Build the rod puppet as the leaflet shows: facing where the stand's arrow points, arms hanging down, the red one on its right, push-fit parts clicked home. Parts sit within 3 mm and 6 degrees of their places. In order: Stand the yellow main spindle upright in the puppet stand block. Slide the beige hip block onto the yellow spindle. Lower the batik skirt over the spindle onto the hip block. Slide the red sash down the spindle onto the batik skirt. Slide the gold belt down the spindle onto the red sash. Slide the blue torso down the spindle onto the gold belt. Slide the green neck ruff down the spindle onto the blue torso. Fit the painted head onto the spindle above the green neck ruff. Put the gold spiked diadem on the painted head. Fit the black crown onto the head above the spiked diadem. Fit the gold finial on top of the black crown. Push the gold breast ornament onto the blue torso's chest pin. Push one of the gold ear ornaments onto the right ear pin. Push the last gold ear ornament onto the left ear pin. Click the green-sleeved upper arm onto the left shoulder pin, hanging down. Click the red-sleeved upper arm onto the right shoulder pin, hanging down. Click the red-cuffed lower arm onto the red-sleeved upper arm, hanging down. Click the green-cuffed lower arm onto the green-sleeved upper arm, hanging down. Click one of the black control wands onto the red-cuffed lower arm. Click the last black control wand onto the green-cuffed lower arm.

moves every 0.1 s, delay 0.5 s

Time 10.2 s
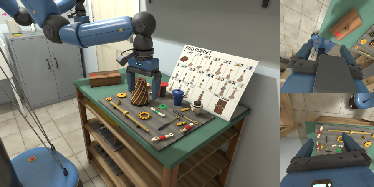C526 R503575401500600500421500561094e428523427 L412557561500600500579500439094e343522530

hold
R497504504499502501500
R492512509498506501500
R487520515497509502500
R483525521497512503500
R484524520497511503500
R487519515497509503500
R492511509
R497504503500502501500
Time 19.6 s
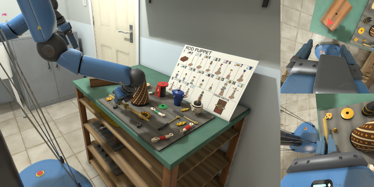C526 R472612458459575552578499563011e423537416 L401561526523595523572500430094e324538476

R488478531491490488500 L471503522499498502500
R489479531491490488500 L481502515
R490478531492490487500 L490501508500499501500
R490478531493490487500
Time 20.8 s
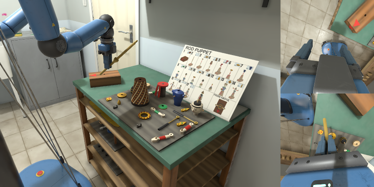C526 R457583498498600501542500591011e421536429 L370564550516597519577500436094e323538475

R490476534498490485500
R490475534498490485500
R490475534499490484500
R490475535500490484500
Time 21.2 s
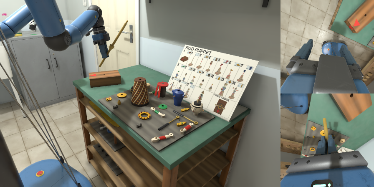C526 R453572513521598494527500596011e420533442 L370564550516597519577500436094e323538475

R490475534500490485500
R490477532500491486500
R492482525500493489500
R495487517501495492500 L500499500
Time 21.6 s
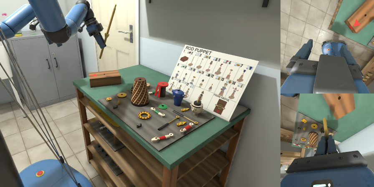C526 R449562528544590494512500599011e416529454 L370564550516597519577500436094e323538475

R498493509501497496500
hold
hold
hold
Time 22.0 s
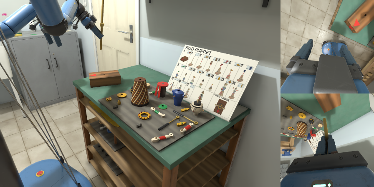C526 R444551544564577502497500600011e411523465 L370564550516597519577500436094e323538475

hold
R499503500e500503500 L500503500e500503500
R499509500e500509500 L500509500e500509500
R500515500e500516500 L500515500e500516500
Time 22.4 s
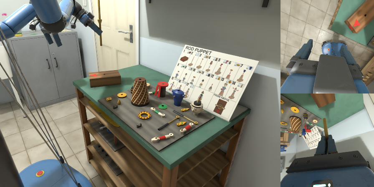C526 R443547548569572505493500600011e409521467 L370564550516597519577500436094e323538475

R500520500e500520500 L500520500e500520500
R500524500e500521499 L500525500e499521499
R500525500e500521499 L500526500e499520498
R500522499e500520499 L499522499e499520499
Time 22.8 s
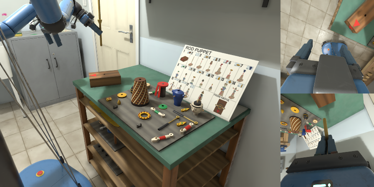C526 R443548548569572505493500600011e409521467 L370565550516597519577500436094e323538475

R500520499e500520500 L499519499e500520500
R500519500e500520500 L500519500e500520500
R500518500e500520501 L500518500e501520501
R500518500e500520500 L500518500e500520501
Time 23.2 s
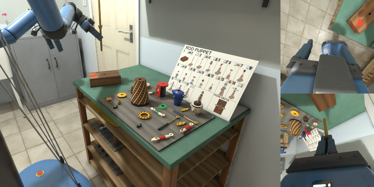C526 R443557548569572505493500600011e409530467 L370574550516597519577500436094e323546474

R500519500e500520500 L500519500e500520501
R500521500e500520500 L500521500e500520500
R500519500e500520500 L500520499e500520500
R500519499e500520500 L500519499e500520500
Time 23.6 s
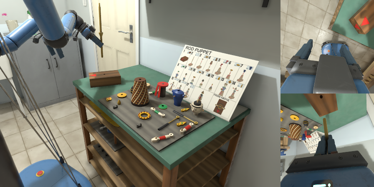C526 R443567548569572505493500600011e409539467 L370584550516597519577500436094e323555474

R500519499e500520500 L500519500e500520501
R500519500e500520500 L500519500e500520501
R500516500e500519501 L500516500e501520502
R499510500e500516501 L500510500e501517502
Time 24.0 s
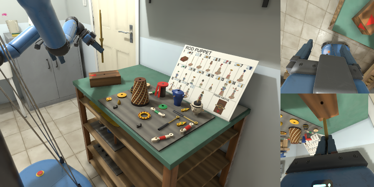C526 R443576548569572505493500600011e409548467 L370592550516597519577500436094e323564474

hold
R500500500
hold
hold
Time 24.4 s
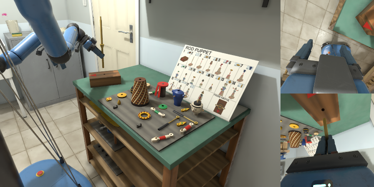C526 R443584548569572505493500600011e409557467 L370601550516597519577500436094e323573474

hold
R500505500500500498500
R500510500500499496500
R500511500
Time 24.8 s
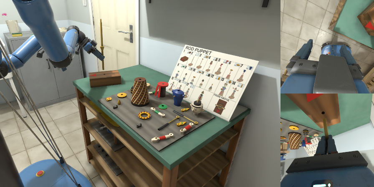C526 R443587548569572505493500600011e409561467 L370604550516597519577500436094e324577475

R500508499500500499500
R500505499
R500503500
hold
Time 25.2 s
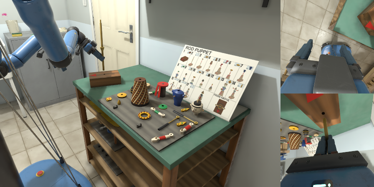C526 R443588548570571505492500600011e409561467 L370604550516597519577500436094e324577475

hold
hold
hold
hold
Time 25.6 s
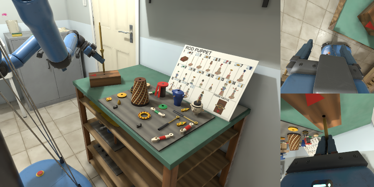C526 R443592548572569506492500600011e408561466 L370604550516597519577500436094e324577475

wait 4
R501503499
R501506498
R501506498501500500500
R500505499
R500506500
R500507500
hold
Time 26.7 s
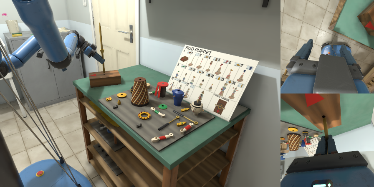C526 R443592548572570506492500600011e408561466 L370604550516597519577500436094e323577475

hold
R500500500
hold
R500500500
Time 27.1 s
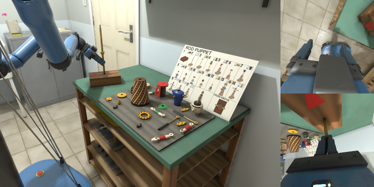C526 R443595548572570506492499600011e408562465 L370604550516597519577500436094e323577475

R500504500
R500509500
R500510500
R500509500
R500507500
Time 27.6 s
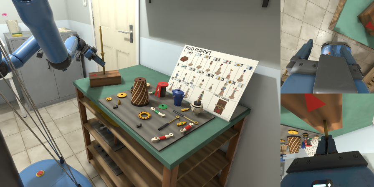C526 R443596548572570506492499600011e408562465 L370604550516597519577500436094e323577475

R500506499
R501509499
R501511500
R501513500
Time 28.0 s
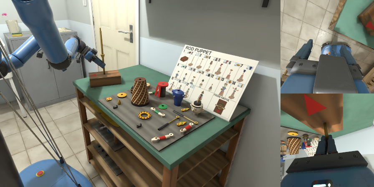C526 R443600548572569506492499600011e408562465 L370604550516597519577500436094e323577475

R501515499
hold
R501515499
hold
